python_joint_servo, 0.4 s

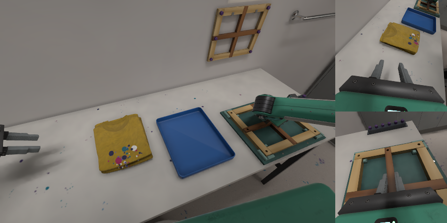R joints 90 79 -118 111 -142 91 126, 472 -623 29, 10 -74 -67, -99 -13 0, 21. L joints 43 88 -51 117 123 -50 125, 487 346 143, 27 -68 -68, -93 -37 1, 43. Torso joints 581. Base. Camera 131 -18 572, 67 -15 -72, -22 -97 0
right.servo_j([1.579, 1.380, -2.058, 1.935, -2.482, 1.585, 2.202])
right.gripper.move(0.021)
left.servo_j([0.750, 1.540, -0.891, 2.050, 2.140, -0.875, 2.183])
left.gripper.move(0.043)
torso.move(0.581)
base.move(0.000, 0.000, 0.000)

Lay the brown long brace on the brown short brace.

right.servo_j([1.570, 1.370, -2.061, 1.932, -2.489, 1.588, 2.214])
right.gripper.move(0.000)
left.servo_j([0.751, 1.538, -0.890, 2.049, 2.139, -0.876, 2.185])
